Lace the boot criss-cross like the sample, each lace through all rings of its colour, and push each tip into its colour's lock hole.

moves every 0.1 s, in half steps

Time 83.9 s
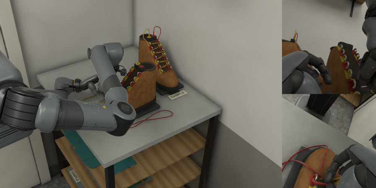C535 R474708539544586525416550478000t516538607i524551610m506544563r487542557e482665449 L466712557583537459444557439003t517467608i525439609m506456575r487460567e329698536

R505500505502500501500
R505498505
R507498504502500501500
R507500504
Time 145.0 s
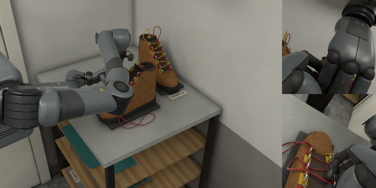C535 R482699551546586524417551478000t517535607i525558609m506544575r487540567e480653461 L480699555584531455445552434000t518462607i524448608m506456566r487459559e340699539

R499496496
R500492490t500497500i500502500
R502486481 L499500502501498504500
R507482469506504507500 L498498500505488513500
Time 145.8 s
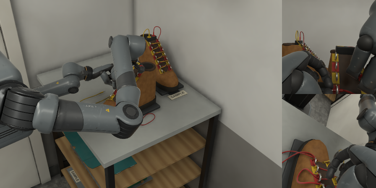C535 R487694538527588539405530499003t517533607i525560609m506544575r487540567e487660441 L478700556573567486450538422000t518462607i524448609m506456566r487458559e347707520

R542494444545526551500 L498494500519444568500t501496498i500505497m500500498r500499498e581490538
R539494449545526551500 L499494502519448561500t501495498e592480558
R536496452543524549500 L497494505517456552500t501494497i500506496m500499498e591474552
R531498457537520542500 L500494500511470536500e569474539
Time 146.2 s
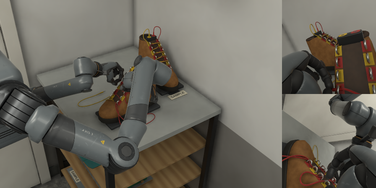C535 R494692529508579561402495519003t517533607i525560609m506544575r487540567e484673417 L477700557542590514465531412000t517461607i524449608m506455564r486457557e366703528

R523500468526514531500 L500496500507486519500t501497499i500503498m500500501
R512500483514508517500 Lm500501502r500501501
R503500497506504507500 L499500502500500502500
R499500502 Lt501498499i500502499m500500501
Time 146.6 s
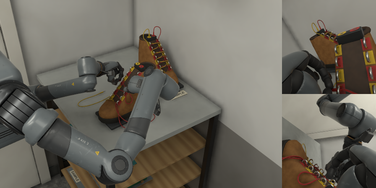C535 R497692524501571571406477525003t517533607i525560609m506544575r487540567e480678410 L476699557533592519468530410000t517461607i524449609m506456565r487458558e370701531

Lm500500501r500500501
hold
hold
R503498503495506503500 L499500502
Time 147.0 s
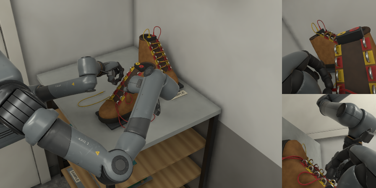C535 R497692524501571570406476525003t517533607i525560609m506544575r487540567e480678411 L476699557533592519468530410000t517461607i524449609m506456566r487458559e370701531

R511498510486514510500 L496500507
R519496518477526516500e517478510 L491500515
R527494524470538522500 L487500524499498504500
R528496524469548524500 L481506542497498515500
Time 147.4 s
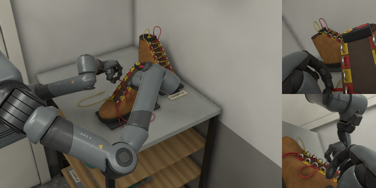C535 R502691528505583555419471551003t517533607i525560609m506544575r487540567e483674413 L474699562531593519468529410000t517461607i524449609m506456566r487458559e369701532

R526496522471554526500 L479514559496502528500
R524498521479560524500 L476526578493508537500
R522500521484562520500 L473536593486514543500e508474550
R515504519490562517500 L470544598480526536500e492474553
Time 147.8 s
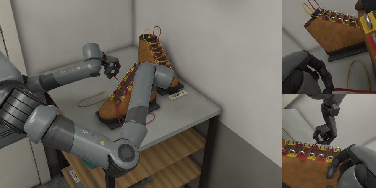C535 R507691532511592537455471585003t517533607i525560609m506544575r487540567e484672413 L468706579504599510454511412000t517461607i524449609m506456566r487458559e371697539

R511502520496562515500 L468550596477538524500
R506504517499562515500 L465558591480548511500
R504504516503562512500e469546510 L462562588484552502500i500503498
R501504514509562510500 L463564577493550496500
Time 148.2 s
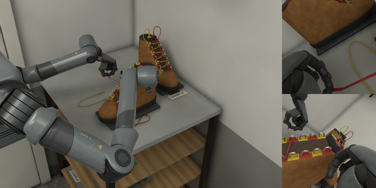C535 R509692536517593531501468595003t517533607i525560609m506544575r487540567e481677414 L460719599497600496426495433000t517461607i524449609m506456566r487458559e364693549

R501504512513564511500 L468564561502544493500
R498504509517566510500 L484556527507532494500m500500501r500500501
R497506503521566509500 L502546489507518494500t502497499
R496508499527562508500 L515536461503508497500m500500501
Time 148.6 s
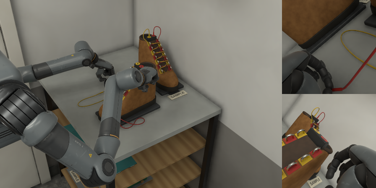C535 R509693538525590535547457577003t517533607i525560609m506544575r487540567e467692420 L458731602500600500413500450000t517461607i524449609m506456567r487458560e357693551

R493508496533558508500 L521530450
R487510491542550510500 L517522461t501498499i500502499
R485512487550538510500e400544496 L510516475
R483514481555520513500e425528463 L505510486t500499500i500501500
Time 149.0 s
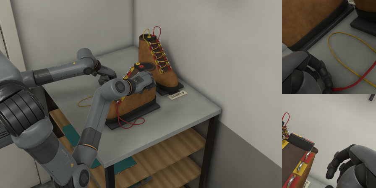C535 R506694537531578555571443541003t517533607i525560609m506544575r487540567e446704423 L461735595500600500413500451000t517461607i524449609m506456567r487458560e358695547

R482516476558502517500e438520447 L502506493t500501500i500499500
R483516473559484521500e446514445 Lt500502500
R484516475555472522500e461506448 Lt500502500i500498500
R485516479551464523500e492496449 L499496496t500505500i501493500m500500502r500501502
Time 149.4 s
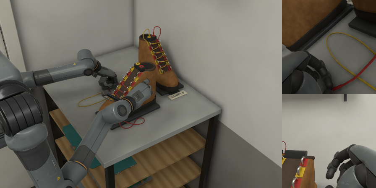C535 R501696533510552585576441527003t517533607i525560609m506544575r487540567e435707411 L461735594500600500413500450000t517463607i524447609m506456567r487458560e358696546

R486514483544462522500 L499494488t500507500i501490500m500500504r500501504
R490514494533468519500 L499494478t500505500m500500505r500501505
R493514506524476513500 L497494470m500500505r500501504
R495512514512486505500 L496496476t500501501r500500503
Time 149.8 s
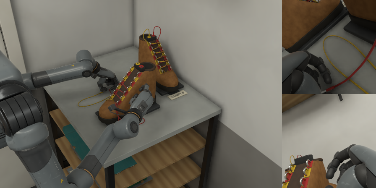C535 R498699533485531594577444531003t517533607i525560609m506544575r487540567e440705405 L461734589500600500413500450006t517469607i525438609m506456573r487460565e356697545

R495508514 L497500486
R498502509500500500500 L501500494m500500501r500500501
hold
R500500500
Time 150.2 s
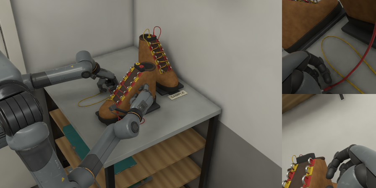C535 R498699534484530594577444531003t517533607i525560609m506544575r487540567e440705407 L461734588500600500413500450006t517470608i525438609m506456575r487460567e356697544

L500500498
hold
L500500500500496500500
L503498503500484500500
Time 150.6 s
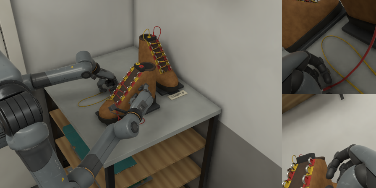C535 R498699534484530594577444531003t517533607i525560609m506544575r487540567e440705407 L461734588500600500415500448006t517470608i525438609m506456575r487460567e356698544

L505498505500474500500
L505498505500470500500
L503498503502470500500
L503498503502470500500
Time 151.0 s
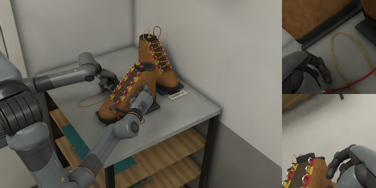C535 R498700534484530594577444531003t517533607i525560609m506544575r487540567e440705407 L462734589500600500428500430006t517470608i525438609m506456575r487460567e360699540

L505500503500474500500
hold
L500504500
L498510500
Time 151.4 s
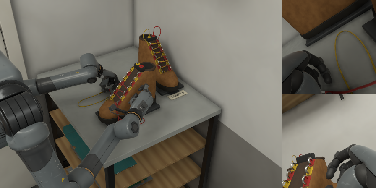C535 R498700534484530594577444531003t517533607i525560609m506544575r487540567e440705407 L462734589500600500435500424006t517470608i525438609m506456575r487460567e362700538

L498512500
L500508500
L500504500
hold
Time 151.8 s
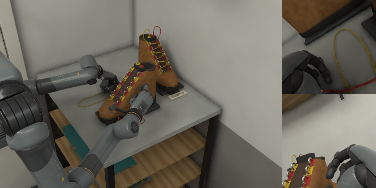C535 R498700534484530594577444531003t517533607i525560609m506544575r487540567e440705407 L462736589500600500435500424006t517470608i525438609m506456575r487460567e362700538

hold
hold
hold
hold
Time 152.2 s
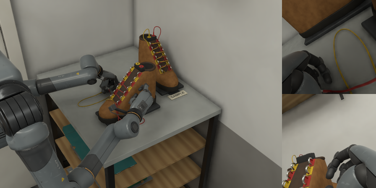C535 R498700534484530594577444531003t517533607i525560609m506544575r487540567e440705407 L462736589500600500435500424006t517470608i525438609m506456575r487460567e362700538

Lt500499500i500501500
Lt500495500i499505500
hold
Li499505500
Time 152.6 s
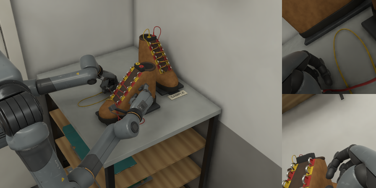C535 R498700534484530594577444531003t517533607i525560609m506544575r487540567e440705407 L462736589500600500435500424000t517465608i525442609m506456575r487460567e362700538

Lt500497500i499505500
Li499505500
Lt500497500i499505500
Lt500496500
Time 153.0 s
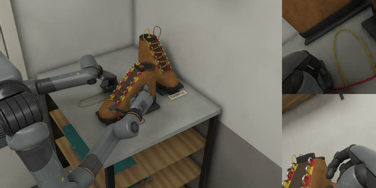C535 R498700534484530594577444531003t517533607i525560609m506544575r487540567e440705407 L462736589500600500435500424000t517463608i524448610m506456575r487460567e362700538

L500502500t500500499i500501499
Lt501498498i500503497m500500499r500500499
Lt501496497i499506496m500500497r500500497
Lt501494497i499507496
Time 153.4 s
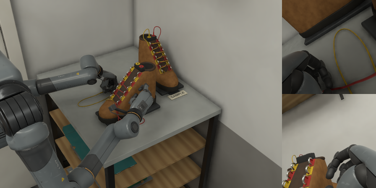C535 R498700534484530594577444531003t517533607i525560609m506544575r487540567e440705407 L462736589500600500435500424000t517462607i524448609m506456573r487460565e362700538

Lm500500497r500500497
Lm500500497r500500497
Lt501495498i499505497m500500497r500500497
L500502500t501497499i500504498m500500497r500500497
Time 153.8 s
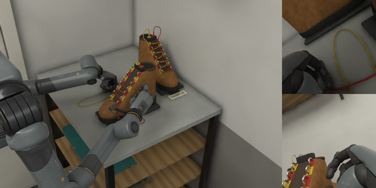C535 R498700534484530594577444531003t517533607i525560609m506544575r487540567e440705407 L462736589500600500435500424000t516462607i524448609m506456569r487460561e362700538

hold
Lr500499499
hold
hold
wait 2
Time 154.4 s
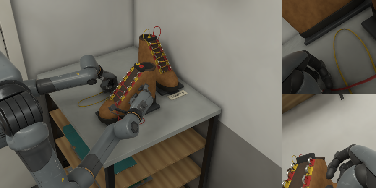C535 R498699534484530594577444531003t517533607i525560609m506544575r487540567e440705407 L462736589500600500435500424000t516462607i524448609m506456568r487459559e362700538

hold
hold
L500494500
L501488498502504501500
L505476497510518500500
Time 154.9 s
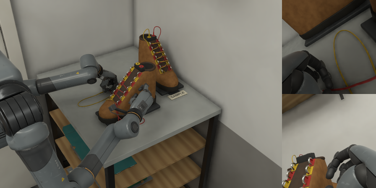C535 R498700534484530594577444531003t517533607i525560609m506544575r487540567e440705407 L462735589500600501434501425000t516462607i524448609m506456568r487459559e362700538

L507466496518532500500
L509460494525544502500
L512460491532552503500
L512462491532556506500
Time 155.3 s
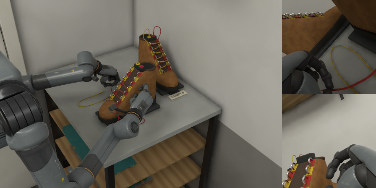C535 R498699534484530594577444531003t517533607i525560609m506544575r487540567e440705407 L465726588502597523411512456000t516462607i524448609m506456568r487459559e357698543

L512464491531558511500
L512462491530558513500
L510462491529558516500
L508464492525560519500
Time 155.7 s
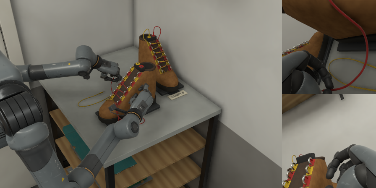C535 R498700534484530594577444531003t517533607i525560609m506544575r487540567e440705407 L467717587506590543400506501000t516462607i524448609m506456568r487459559e353690554

L508464492522560521500
L506464492520560522500
L506464490516562523500
L506464490514562523500
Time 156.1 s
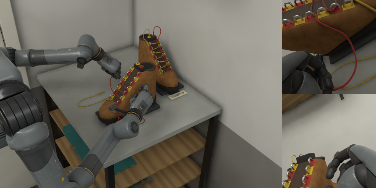C535 R498700534484530594577444531003t517533607i525560609m506544575r487540567e440705407 L469709585513584552412486546000t516462607i524448609m506456568r487459559e354677566

L505464488512562524500
L505464486508562523500
L504464485508562523500
L505466480508562523500
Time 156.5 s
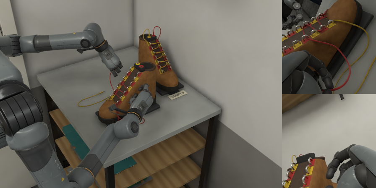C535 R498700534484530594577444531003t517533607i525560609m506544575r487540567e440705407 L471701582523583550446468578000t516462607i524448609m506456568r487459559e361665572

L505468476505564521500
L505470470505564521500
L506474464505564521500
L508478455509564520500
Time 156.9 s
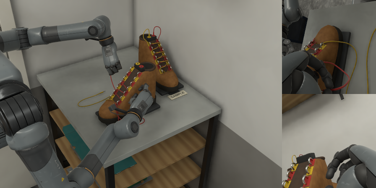C535 R498700534484530594577444531003t517533607i525560609m506544575r487540567e440705407 L472695574532586541495459591000t516462607i524448609m506456568r487459559e371658574

L508480447512562522500
L506484433516558523500
L510490423520552522500
L518498423519540518500
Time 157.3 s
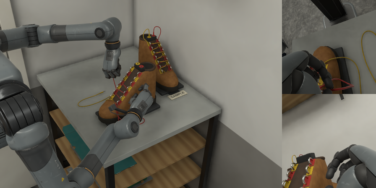C535 R498700534484530594577444531003t517533607i525560609m506544575r487540567e440705407 L474692559534586538539450577000t516462607i524448609m506456568r487459559e383653571

L527502432514524513500
L534508446506512507500
L538510460
L533506475500500500500
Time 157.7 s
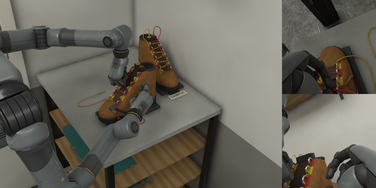C535 R498700534484530594577444531003t517533607i525560609m506544575r487540567e440705407 L482694548533586539548449571000t516462607i524448609m506456568r487459559e395652565

L528502487
L517500496
L509498502
hold
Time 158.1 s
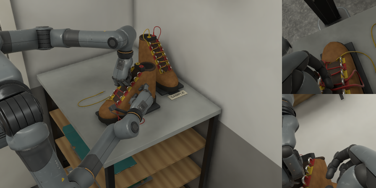C535 R498700534484530594577444531003t517533607i525560609m506544575r487540567e440705407 L485694547533586539548449572000t516462607i524448609m506456568r487459559e399651562

hold
hold
hold
hold
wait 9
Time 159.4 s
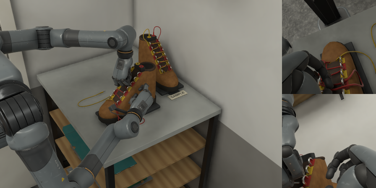C535 R498700534484530594577444531003t517533607i525560609m506544575r487540567e440705407 L485694548533586539548449572000t516462607i524448609m506456568r487459559e399651562

hold
hold
hold
Lt502495498i500505497
hold
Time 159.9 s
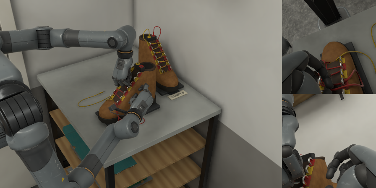C535 R498700534484530594577444531003t517533607i525560609m506544575r487540567e440705407 L485694548533586539548449572000t516462607i524448609m506456568r487459559e399651562

Lt502494498i500506496m500500498r500499499
hold
hold
Lt502493497i500507496m500499498r500499498
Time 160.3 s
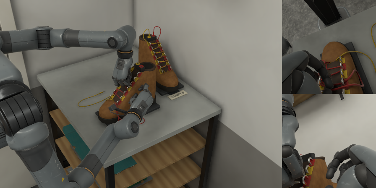C535 R498700534484530594577444531003t517533607i525560609m506544575r487540567e440705407 L485694548533586539548449572000t517462607i524448609m506456566r487458559e399651562

hold
hold
hold
hold
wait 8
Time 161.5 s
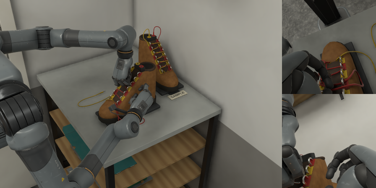C535 R498700534484530594577444531003t517533607i525560609m506544575r487540567e440705407 L485694548533586539548449572000t516462607i524448609m506455564r486457557e399651562

hold
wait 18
L500500502
L499504502498500499500
L499506502495502495500
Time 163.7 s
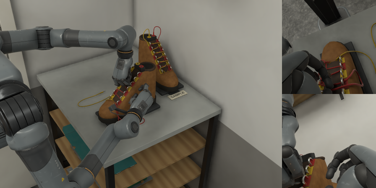C535 R498700534484530594577444531003t517533607i525560609m506544575r487540567e440705407 L485694548534586538548449572000t516462607i524448609m506455564r486457557e399652563

L499506504494504493500
R500500500499500502500 L499506504495502495500
L501500504
L505494505
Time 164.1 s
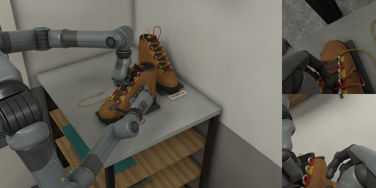C535 R498700534484531594578445531003t517533607i525560609m506544575r487540567e441704407 L485695549537586535547450573000t516462607i524448609m506455564r486457557e397653564

L507492504
R500500500499498502500 L507494504
L507494504
L507494504
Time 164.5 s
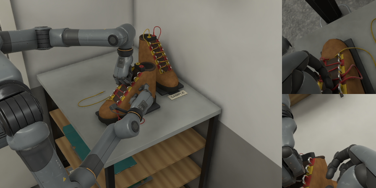C535 R498700534483531593578446532003t517533607i525560609m506544575r487540567e442704406 L487694550537586535547450573000t516462607i524448609m506455564r486457557e398652563

L507498504
L505500503
R500500500499500502500
L501500498
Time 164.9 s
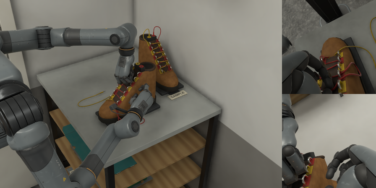C535 R498700534482531593578447533003t517533607i525560609m506544575r487540567e442704406 L488694550537586535547450573000t516462607i524448609m506455564r486457557e399651563

L502502493
L504502493
L506500492
R500500500499500502500 L506500490
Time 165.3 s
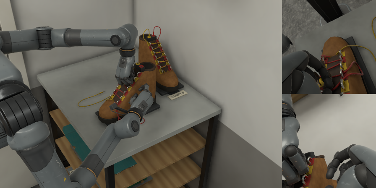C535 R498700534482532593579448533003t517533607i525560609m506544575r487540567e442704406 L489694549537586535547450573000t516462607i524448609m506455564r486457557e400651562

L504500491
L504500491
L504500491
L504502493
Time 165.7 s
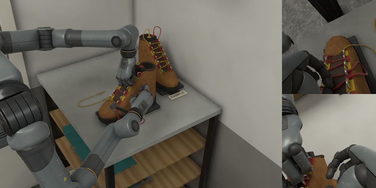C535 R498700534482532593579449533003t517533607i525560609m506544575r487540567e443704405 L490694547537586535547450573000t516462607i524448609m506455564r486457557e401651561

R500500500498498500500 L504502493
L504500493
R500498500500500502500
hold
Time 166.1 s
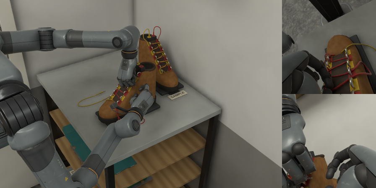C535 R498700534481532593579449534003t517533607i525560609m506544575r487540567e444703405 L491694546537586535547450573000t516462607i524448609m506455564r486457557e402651560

R500500500
hold
hold
hold
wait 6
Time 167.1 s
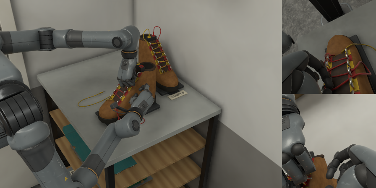C535 R498700534481532593579449534003t517533607i525560609m506544575r487540567e444703405 L491694546537586535547450573000t516462607i524448609m506455564r486457557e402651560

L500500498498502499500
L498500499497504497500
hold
L501500498500502498500
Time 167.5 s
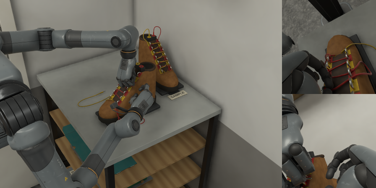C535 R498700534481532593579449534003t517533607i525560609m506544575r487540567e444703405 L491694545539586533548451573000t516462607i524448609m506455564r486457557e401652561

hold
hold
R486486526500498498500
R473474550499494496500
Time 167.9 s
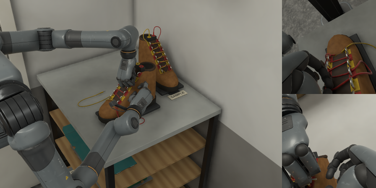C535 R497699537481532593579449534003t517533607i525560609m506544575r487540567e444703407 L491694545540586533548450573000t516462607i524448609m506455564r486457557e401652561

R477480543
R489494521
R496498507
R497498505
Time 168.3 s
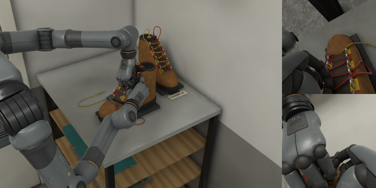C535 R493696543479533592578448536003t517533607i525560609m506544575r487540567e445704411 L491694545540586533548450573000t516462607i524448609m506455564r486457557e401652561

hold
hold
Rt500503500i500498500
Rt500505500i499495500
hold
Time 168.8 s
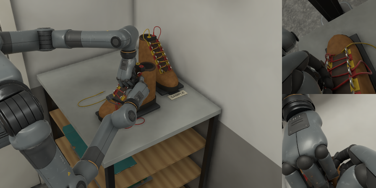C535 R493696543479533592578448536001t517534607i525559609m506544575r487540567e445704411 L491694545540586533548450573000t516462607i524448609m506455564r486457557e401652561

Rt500503500i500495500
Rt500498501i500495500
Ri500499500
Rt500501499i500499498m500500499r500500499
